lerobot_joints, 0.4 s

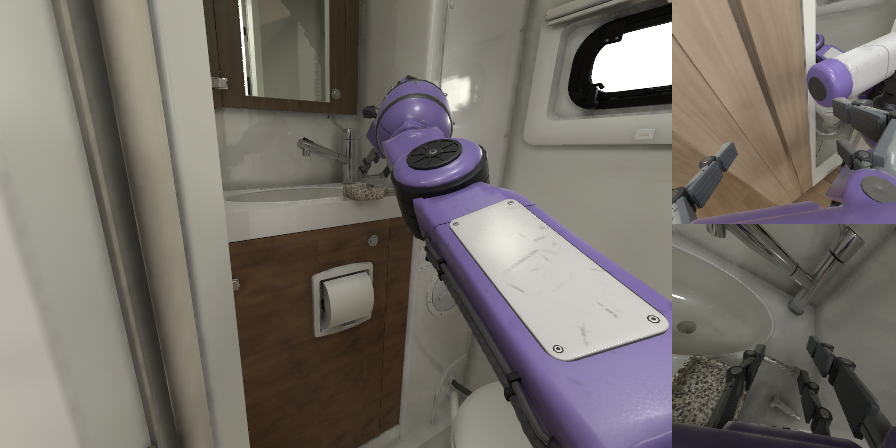R joints 145 46 69 26 130 70 -48, 917 -528 71, 76 -19 -62, 1 -96 29, 55. L joints 55 91 82 127 -43 97 29, 306 226 132, 55 -70 -45, -78 -62 0, 128. Torso joints 176. Camera 259 -45 129, 84 -47 -26, -48 -88 0
{"right_j1.pos": 144.7, "right_j2.pos": 45.9, "right_j3.pos": 68.9, "right_j4.pos": 26.5, "right_j5.pos": 129.9, "right_j6.pos": 69.8, "right_j7.pos": -48.3, "right_grip.pos": 43, "left_j1.pos": 55.2, "left_j2.pos": 90.7, "left_j3.pos": 82.1, "left_j4.pos": 127.2, "left_j5.pos": -43.1, "left_j6.pos": 97.0, "left_j7.pos": 29.4, "left_grip.pos": 100, "t1.pos": 176.3}

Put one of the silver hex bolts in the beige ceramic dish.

{"right_j1.pos": 146.3, "right_j2.pos": 41.5, "right_j3.pos": 73.6, "right_j4.pos": 39.7, "right_j5.pos": 135.6, "right_j6.pos": 85.7, "right_j7.pos": -68.7, "right_grip.pos": 40, "left_j1.pos": 55.2, "left_j2.pos": 90.8, "left_j3.pos": 82.1, "left_j4.pos": 127.2, "left_j5.pos": -43.1, "left_j6.pos": 97.0, "left_j7.pos": 29.5, "left_grip.pos": 100, "t1.pos": 176.3}
